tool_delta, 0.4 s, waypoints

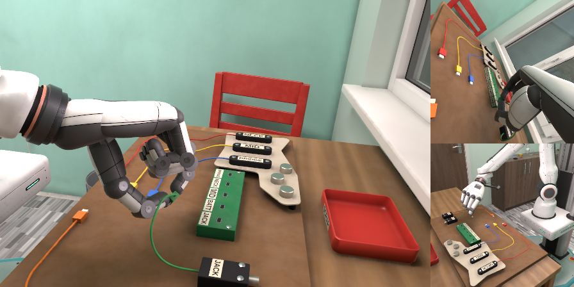R -39 272 422, 52 85 -4, 62 -35 70, 0, tips 24 51 154, 26 80 157, 9 64 89, -14 61 79, -31 59 72. Base. Camera 1106, 2 40 92, 100 -6 0

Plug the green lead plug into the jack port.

R482525513491478474501t501508496i501492496m500500500r500500500l501499501
